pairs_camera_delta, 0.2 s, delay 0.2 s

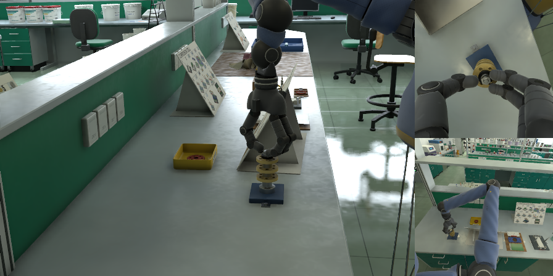R 155 39 1414, 3 95 30, 72 18 -67, 19, tips 0 -22 158, 15 20 160, -15 20 160. Camera 590, -3 -95 -30

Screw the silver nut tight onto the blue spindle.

position x=-1 y=+0 z=-2 rotation rx=-1.3 ry=-42.3 rz=-13.1 grip=-1 thumb thumb_x=+0 thumb_y=+0 thumb_z=-1 index index_x=+0 index_y=+1 index_z=+1 middle middle_x=+0 middle_y=+1 middle_z=+0
